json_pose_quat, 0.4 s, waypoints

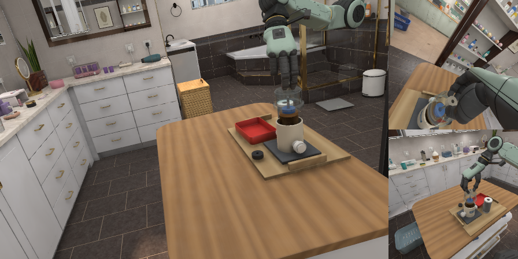R 424 377 1027, 0 0 -100, 3 100 0, 22, tips 20 36 148, 31 76 150, 8 77 150, -13 51 68. Camera 533 1219 1271, 22 -90 -39, -97 -16 -18
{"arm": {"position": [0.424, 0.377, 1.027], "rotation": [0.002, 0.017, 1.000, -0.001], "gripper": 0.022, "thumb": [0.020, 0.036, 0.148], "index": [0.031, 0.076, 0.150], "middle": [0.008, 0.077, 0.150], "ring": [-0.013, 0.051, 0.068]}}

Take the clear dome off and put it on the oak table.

{"arm": {"position": [0.436, 0.373, 1.084], "rotation": [0.000, 0.013, 1.000, 0.001], "gripper": 0.007, "thumb": [0.020, 0.048, 0.145], "index": [0.030, 0.071, 0.149], "middle": [0.008, 0.072, 0.148], "ring": [-0.013, 0.050, 0.068]}}
